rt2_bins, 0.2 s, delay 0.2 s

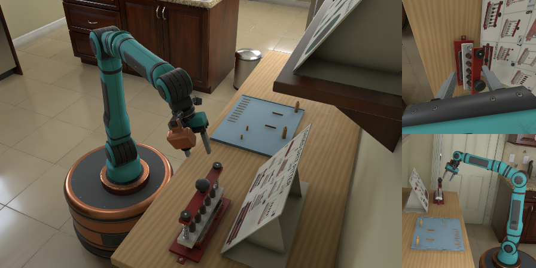R 712 -145 231, 35 6 -94, 82 47 33, 60. Base. Camera 1278 -783 948, -52 60 -61, 75 66 1

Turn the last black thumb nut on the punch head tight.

0 115 117 131 97 102 174 117 128 128 128
